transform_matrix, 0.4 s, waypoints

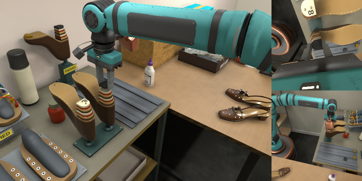R 790 -153 223, 0 0 -100, 96 -29 0, 35. Base. Camera 489 389 622, 27 -77 -57, -93 -35 3
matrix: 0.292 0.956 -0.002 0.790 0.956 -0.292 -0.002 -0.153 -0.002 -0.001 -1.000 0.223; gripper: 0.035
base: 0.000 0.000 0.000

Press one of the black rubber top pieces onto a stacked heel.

matrix: 0.285 0.959 -0.003 0.790 0.959 -0.285 -0.001 -0.151 -0.002 -0.002 -1.000 0.209; gripper: 0.026
